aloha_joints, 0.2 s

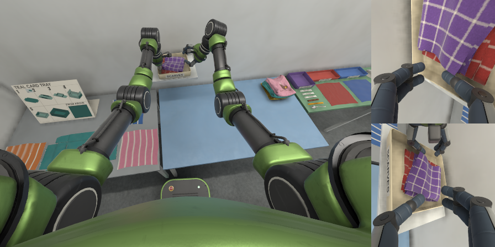R joints -5 55 61 26 -110 -12, 820 -38 1177, 58 59 -56, 67 5 74, 27, tips 0 -23 146, 12 22 147, -12 22 147. L joints -7 61 43 1 -99 10, 875 130 1114, 71 0 -71, -71 -5 -71, 28, tips 0 23 146, 12 -22 147, -12 -22 147. Torso joints 685. Base. Camera 102 -3 1672, 47 -2 -88, -4 -100 0
[-0.128, 1.060, 0.759, 0.018, -1.723, 0.172, 0.22, 0.000, 0.023, 0.146, 0.012, -0.022, 0.147, -0.012, -0.022, 0.147, -0.084, 0.960, 1.060, 0.460, -1.921, -0.210, 0.22, 0.000, -0.023, 0.146, 0.012, 0.022, 0.147, -0.012, 0.022, 0.147, 0.685, 0.000, 0.000, 0.000]

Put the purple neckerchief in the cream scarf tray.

[-0.130, 1.058, 0.763, 0.016, -1.726, 0.190, 0.22, 0.000, 0.023, 0.146, 0.012, -0.022, 0.147, -0.012, -0.022, 0.147, -0.084, 0.960, 1.060, 0.460, -1.921, -0.210, 0.22, 0.000, -0.023, 0.146, 0.012, 0.022, 0.147, -0.012, 0.022, 0.146, 0.685, 0.000, 0.000, 0.000]
